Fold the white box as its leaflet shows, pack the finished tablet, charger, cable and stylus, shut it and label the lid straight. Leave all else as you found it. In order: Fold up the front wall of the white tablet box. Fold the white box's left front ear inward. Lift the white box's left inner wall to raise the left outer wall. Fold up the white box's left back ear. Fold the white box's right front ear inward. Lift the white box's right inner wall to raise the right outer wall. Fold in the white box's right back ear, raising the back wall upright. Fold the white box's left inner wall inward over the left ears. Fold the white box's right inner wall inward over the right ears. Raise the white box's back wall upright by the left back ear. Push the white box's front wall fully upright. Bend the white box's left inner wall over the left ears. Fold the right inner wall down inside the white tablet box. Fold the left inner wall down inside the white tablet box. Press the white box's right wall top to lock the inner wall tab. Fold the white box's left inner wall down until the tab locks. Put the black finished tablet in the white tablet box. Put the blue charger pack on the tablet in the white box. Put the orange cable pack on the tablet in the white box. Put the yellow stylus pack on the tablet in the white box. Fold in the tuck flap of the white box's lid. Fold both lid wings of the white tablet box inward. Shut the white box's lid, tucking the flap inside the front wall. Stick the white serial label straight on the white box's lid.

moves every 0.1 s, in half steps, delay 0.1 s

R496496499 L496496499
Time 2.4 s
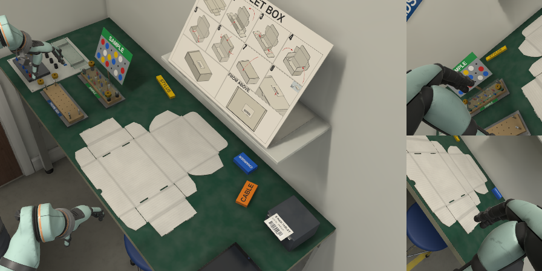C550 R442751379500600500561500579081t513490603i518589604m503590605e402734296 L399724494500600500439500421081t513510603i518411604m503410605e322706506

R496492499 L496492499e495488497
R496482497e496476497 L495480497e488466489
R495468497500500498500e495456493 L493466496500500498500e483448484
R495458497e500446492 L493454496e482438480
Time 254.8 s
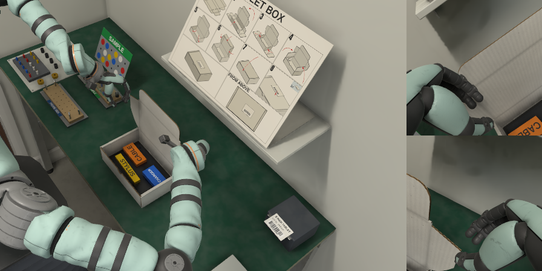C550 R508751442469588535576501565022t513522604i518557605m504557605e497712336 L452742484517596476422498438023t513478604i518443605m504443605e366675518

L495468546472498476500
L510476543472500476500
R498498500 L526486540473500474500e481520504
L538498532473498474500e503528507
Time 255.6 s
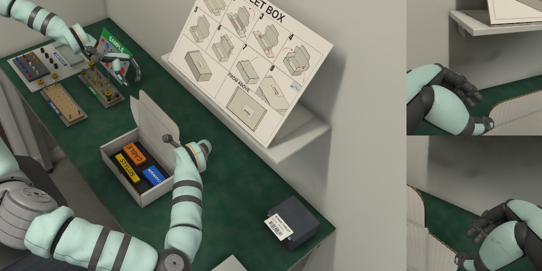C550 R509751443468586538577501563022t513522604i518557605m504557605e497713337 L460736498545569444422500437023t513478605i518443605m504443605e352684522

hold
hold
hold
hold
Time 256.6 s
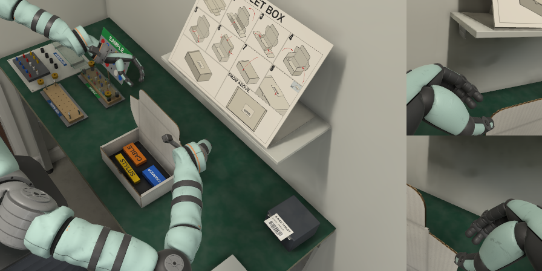C550 R509751443468586539577501563022t513522604i518557605m504557605e497713337 L463736499549564441423501436023t513478605i518443605m504443605e353687522

L521530470
L517520479
L507510487
hold
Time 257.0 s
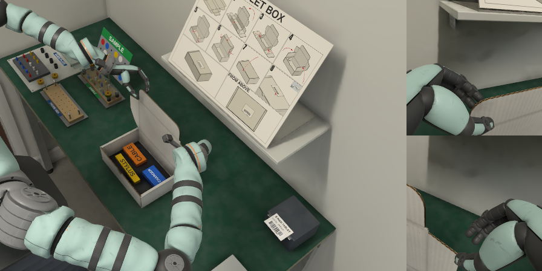C550 R509751443468586538577501563022t513522604i518557605m504557605e497713337 L467743493549564441423500436023t513478605i518443605m504443605e358696522

hold
Lt500496500i500502500m500502500
Lt500494500i500504500m500505500
Lt500494500
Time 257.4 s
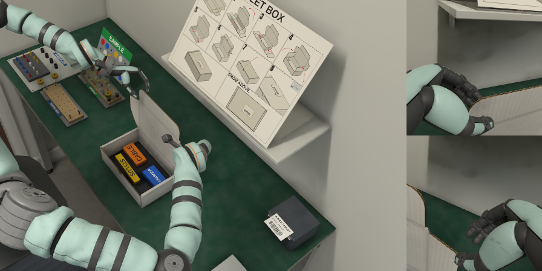C550 R508751443468586539577501563022t513522604i518557605m504557605e497713337 L467743493549564441423501436020t513476605i518444605m504444605e358697522

Lt500495500i500504500m500505500
Lt500495500i500504500m500505500
Lt500495500i500504500m500505500
Lt500495500i500504500m500505500
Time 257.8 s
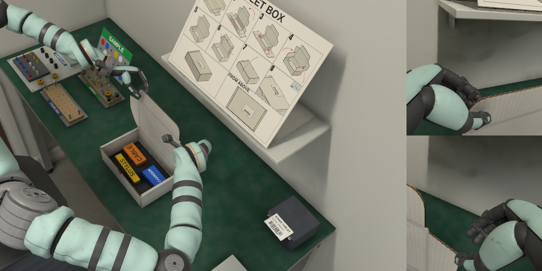C550 R509751443468586539577501563022t513522604i518557605m504557605e497713337 L467743493549564441423501436008t513470605i518449605m504450605e358697522

Lt500495500i500505500m500505500
Lt500495500i500505500m500505500
Lt500499500i500505500m499500500
Lt500498499m500501499
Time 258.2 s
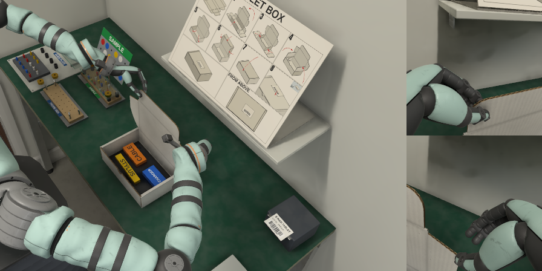C550 R509751443468586539577501563022t513522604i518557605m504557605e497713337 L467743493549564441423501436000t513467605i518453606m504454606e358697522

Lt501489496i500504498m500504498
Lt501481493i499508496m500506497
Lt502477490i499512494m500508497
L498496498500500498500m501508496
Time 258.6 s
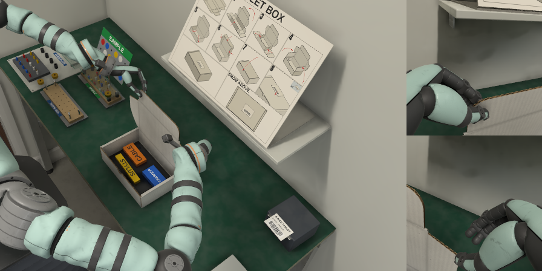C550 R509751443468586539577501563022t513522604i518557605m504557605e497713337 L467743493549564441423501436000t513465605i518454605m503454605e358697522

L493498494509502487500
L490498490519502477500
L488500489524500472500
L488500489524500470500
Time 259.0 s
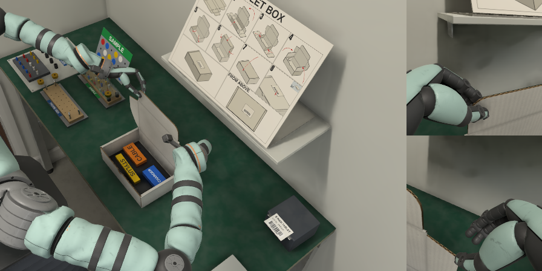C550 R509751443468586538577501563022t513522604i518557605m504557605e497713337 L466743492556564447423515438000t513464605i519454605m504455605e355704522

L488500489523500468500
L490502490523500468500t501480491i498514494
L488504489524500470500
L488506487524500470500
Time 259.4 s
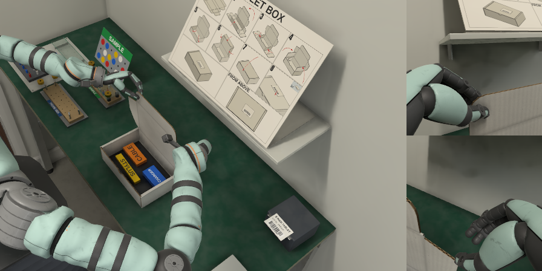C550 R509751443468586539577501563022t513522604i518557605m504557605e497713337 L464743491570558458430543443000t515464604i518453606m504456605e347723517

L488508487523500470500t500481491i499516493m500506497
L490508490523500470500
L492510490524500470500
L492512488525500468500t497482492i498516493
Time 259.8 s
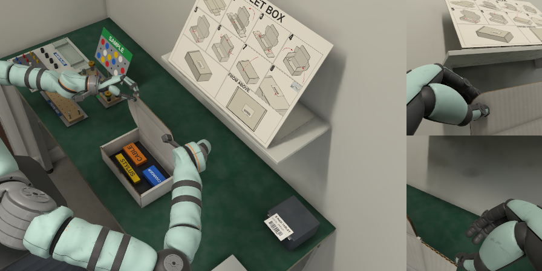C550 R508751443468586539577501563022t513522604i518557605m504557605e497713337 L462744489581548467442566453000t516463604i519451606m504456605e342741507

L492514488525500468500
L494516489524500470500
L496516489524500470500t494484493m499505498e523582370
L498518491524498470500
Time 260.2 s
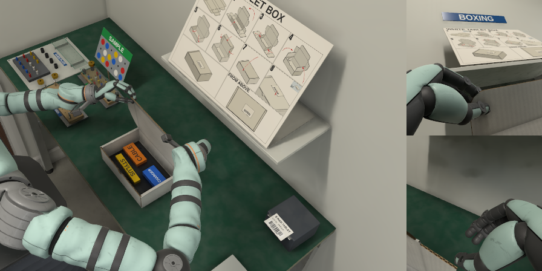C550 R508751443468586538577501563022t513522604i518557605m504557605e497713337 L460746488590535474457583465000t518461604i521449606m504456605e340760487

L500522492524498470500
L500522492524498470500
L501520494524500470500t493487493i495520492m501507496
L501518494524500470500e533504480
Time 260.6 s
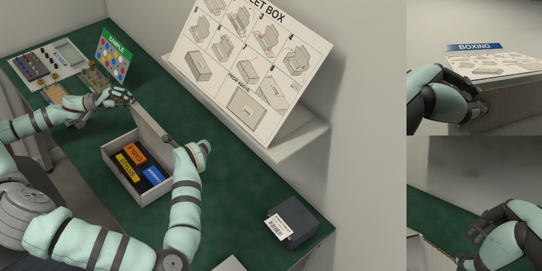C550 R508751443468586539577501563022t513522604i518557605m504557605e497713337 L459749487597517480480596483000t517460604i522449606m502454606e347771464

L501518494524500470500e525498507
L503518496524500470500e524492523
L503516496524500470500e526488532
L503514496524500472500t495483492i493517492e529486539
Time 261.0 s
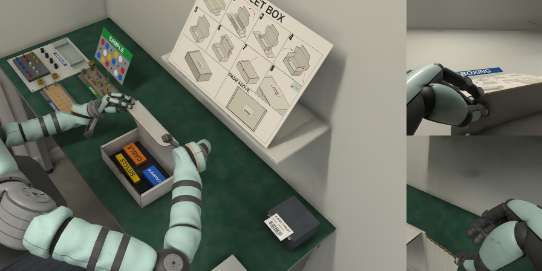C550 R508751443468586539577501563022t513522604i518557605m504557605e497713337 L459752487598498482502600501000t516463604i523453606m503455605e352771464

L502514498524500472500e538486534
L504514501526500471500
L506514501526500471500t495481492i492517492
L506512501521500476500t497485494i492515492m501505497
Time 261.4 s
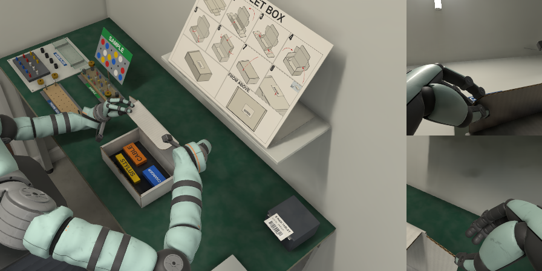C550 R509751443468586539577501563022t513522604i518557605m504557605e497713337 L459755487596480480524595519000t515465604i524454605m503455605e360768471

L502500498505500495500t499495498i498504498m500502499
L499490496489500516500t501501500i503500500m500501500e471508494
L497484495480500527500t501501500i502499500m500499500
L497482495478500528500
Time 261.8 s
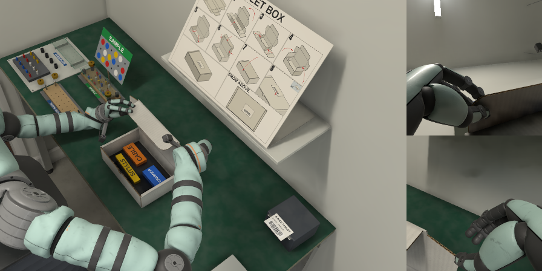C550 R509751443468586538577501563022t513522604i518557605m504557605e497713337 L459756487596481480522596519000t516466605i524452606m503454606e362767473

L499482496476500528500t500501500i501500500
L498482498476500528500t499503500i499499500m500498500
L494480499476500528500t498509500i497493500m500492500
L489480502476500528500t498503499i494498499m500497499
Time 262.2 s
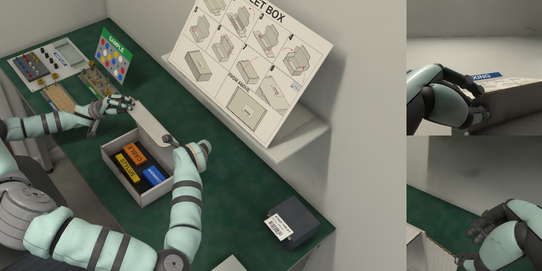C550 R509751443468586539577501563022t513522604i518557605m504557605e497713337 L459753487598499482501600501004t515468605i524450606m503452606e352769469

L485480503476500528500t498506500i494495499m500494500
L485480503478502526500t499508500i495493499m500493500
L491486502487502516500t499508500i496492499m500494500
L496494499495500505500i498496500
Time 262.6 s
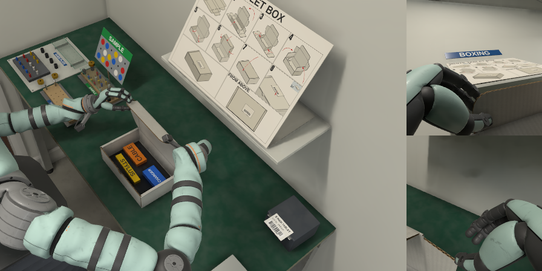C550 R509751443468586539577501563022t513522604i518557605m504557605e497713337 L457750487597515481482597486017t514474605i518444605m503445605e342768472

L498496500i500501500
Li501503501
hold
Li501502500
L495496503497498505500t500497500m501501500
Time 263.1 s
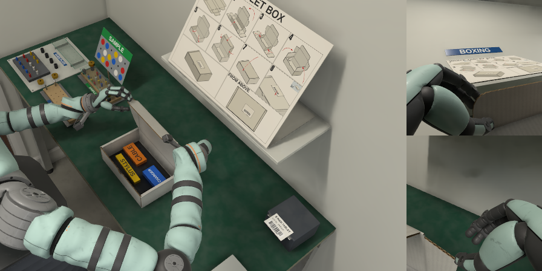C550 R509751443468586539577501563022t513522604i518557605m504557605e497713337 L456750487597517480480597484025t513479604i517441606m503442605e341768473

L490492510490496518500t500492499i500505499m501503500
L485490515486496528500t501487497i500508498m500504499
L484490517485494532500t500502500i500501500m500499500
L484490517485494532500m500498500
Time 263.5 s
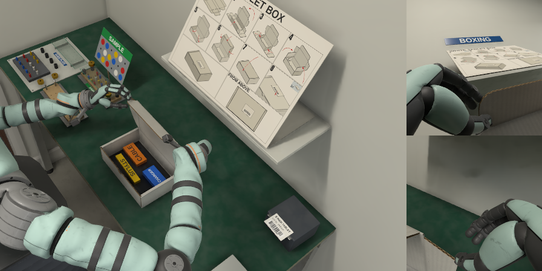C550 R509751443468586539577501563022t513522604i518557605m504557605e497713337 L455749489594527481469592477015t513473603i518445605m504445605e336765478

L486490518486494530500
L488490518486494530500
L490490518484494529500i500499500
L492492521485494532500
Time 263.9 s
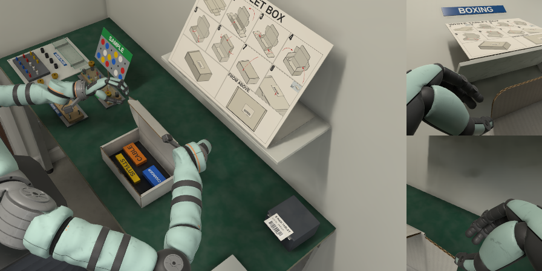C550 R509751443468586539577501563022t513522604i518557605m504557605e497713337 L452748493586546481450579465022t513478604i518444605m504443605e330754493

L494492521485494532500
L498492522485494532500
L499494522485494532500
L501494523485494532500
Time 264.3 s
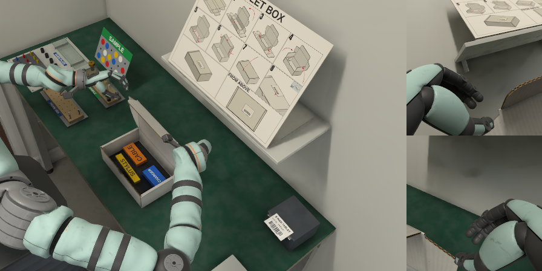C550 R509751443468586539577501563022t513522604i518557605m504557605e497713337 L451748498574563478435560454023t513478604i518443605m504443605e330737507

L503494523486494530500e527412546
L503494523486494530500e531414539
L505496524485494532500e532424531
L506500522485494532500
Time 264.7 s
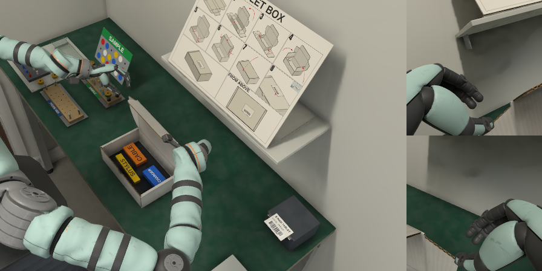C550 R509751443468586538577501563022t513522604i518557605m504557605e497713337 L451748503559576473426539445023t513478604i518443605m504443605e335719517

L509504518483494531500
L510508512483494531500
L511512504485494532500
L510508500489496524500
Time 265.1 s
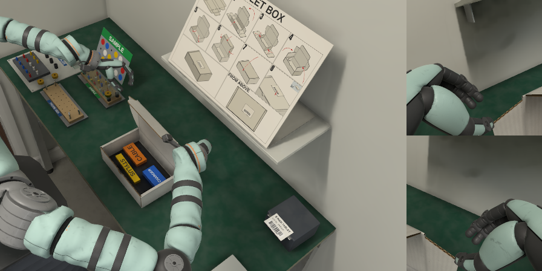C550 R509751443468586538577501563022t513522604i518557605m504557605e497713337 L453749507544584467423516439023t513478604i518443605m504443605e343707521

L504502499
hold
L496496497500500500500
hold
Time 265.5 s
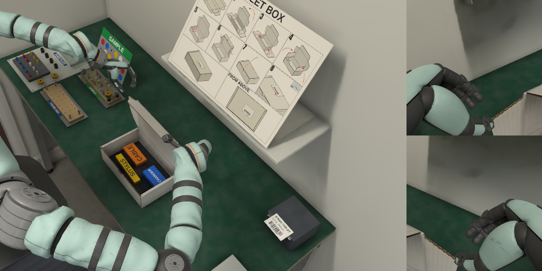C550 R509751443468586539577501563022t513522604i518557605m504557605e497713337 L454752508533586462423501436023t513478604i518443605m504443605e348705522

hold
R488512500500502498500 L506512489
R478526499503502496500 L512526480502502498500
R478532506503500496500 L512532480
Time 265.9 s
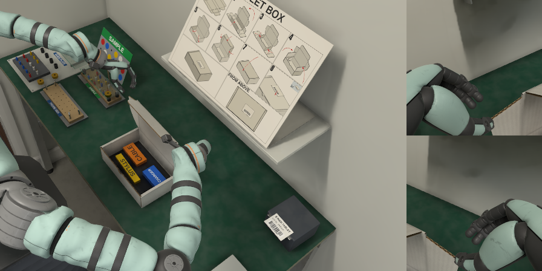C550 R508752443468586539578500563022t513522604i518557605m504557605e497714337 L454752507533586462423501436023t513478604i518443605m504443605e349706522

R483530511 L510532482500500500500
R490524510 L507524487
R492516509 L504516493
R495506503 L501506494
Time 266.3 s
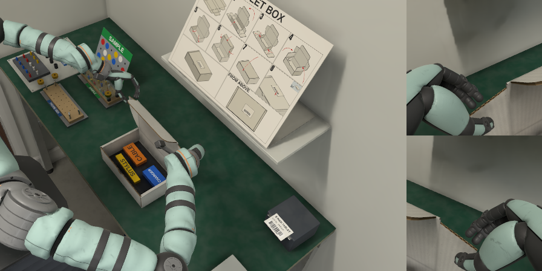C550 R504760445470587540578498563022t513522604i518557605m504557605e496720338 L457760503533587462422502437023t513478604i518443605m504443605e352712521

hold
hold
Rt500502500i500498500m500498500 Lt500498500i500502500m500502500
R498496500t500504500i500496500m500496500 Lt500496500i500504500m500505500
Rt500504500i500496500m500496500 Li500504500
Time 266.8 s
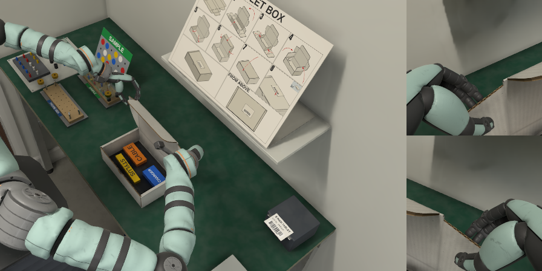C550 R504761446470587540578498563022t513522604i518557605m504557605e496721339 L458761503533587462422502437023t513478604i518443605m504443605e353713520

Rt500504500i500495500m500496500 Lt500496500i500504500m500505500
Rt500504500i500495500m500496500 Lt500497500i500505500m500505500
Ri500495500m500496500 Lt500497500m500505500
Rt500504500i500495500m500495500 Lt500497500i500505500m500505500
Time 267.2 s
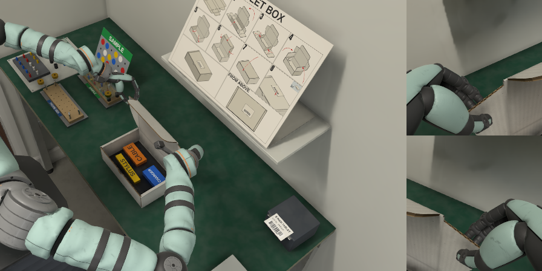C550 R504761446470587540578498563013t513526604i518552605m504552605e496721339 L458761503533587462422502437014t513474604i518448605m504448605e353713520

Rt500504500i500495500m500495500 Lt500497500i500505500m500505500
Rt500504500i500495500m500495500 Lt500497500i500505500m500505500
Rt500504500i500495500m500495500 Lt499496500i500505500m500505500
Li500504500
